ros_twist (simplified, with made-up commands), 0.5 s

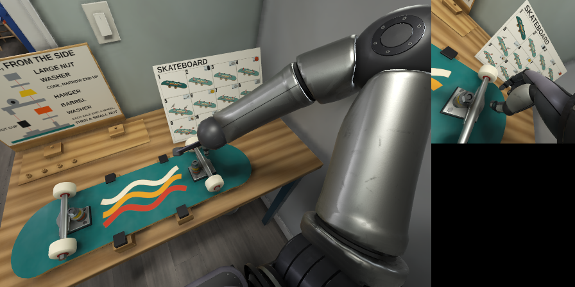R 462 -158 150, 0 0 -100, 96 -28 0, 18, tips 12 18 104, 12 61 106, 5 36 62, -8 33 55. Base. Head -25 52. Camera 119 -33 636, 56 -26 -79, -42 -91 0

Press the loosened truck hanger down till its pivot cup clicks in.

twist: {linear: {x: 0.001, y: -0.003, z: -0.037}, angular: {x: 0.00, y: 0.00, z: -0.03}}
gripper: {position: 0.018}
thumb: {thumb_x: 0.000, thumb_y: 0.000, thumb_z: 0.000}
index: {index_x: 0.000, index_y: 0.000, index_z: 0.000}
middle: {middle_x: 0.000, middle_y: 0.000, middle_z: 0.000}
ring: {ring_x: 0.000, ring_y: 0.000, ring_z: 0.000}
cmd_vel: {linear: {x: 0.000, y: 0.000}, angular: {z: 0.000}}
head: {pan: 0.00, tilt: 0.00}
